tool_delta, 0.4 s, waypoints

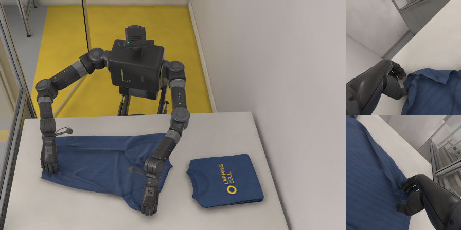R -469 1637 1023, 0 100 0, 11 0 -99, 40, tips 15 20 124, 21 75 125, 4 75 125, -13 75 122, -28 77 109. L -3 1647 815, -1 100 -9, 10 9 99, 30, tips 15 -25 125, 21 -70 125, 4 -69 125, -12 -70 122, -27 -72 109. Base. Camera 2465, 6 76 65, 100 -8 0

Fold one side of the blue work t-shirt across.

R500500500t500500500i500500500m500500500r500500500l500500500 L499500505500500500490t500495500i500504500m500505500r500505500l500505500 B500500500
